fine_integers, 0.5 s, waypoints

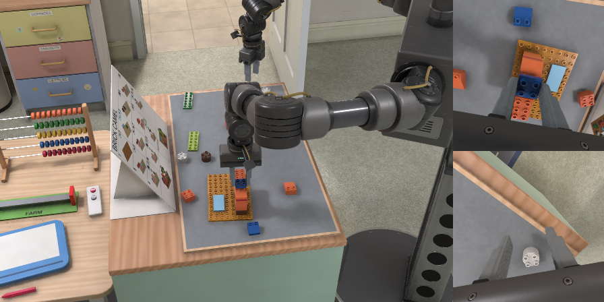R 639 -241 873, 0 0 -100, -19 -98 0, 48. L 476 356 923, 0 0 -100, 93 38 0, 31. Base. Camera 93 1448 2035, 27 -71 -65, -94 -34 -2
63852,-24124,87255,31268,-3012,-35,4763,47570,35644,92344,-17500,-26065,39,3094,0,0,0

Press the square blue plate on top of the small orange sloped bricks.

63871,-24118,87235,31277,-3034,-50,4762,47623,35612,90994,-17512,-26074,43,0,1,0,1
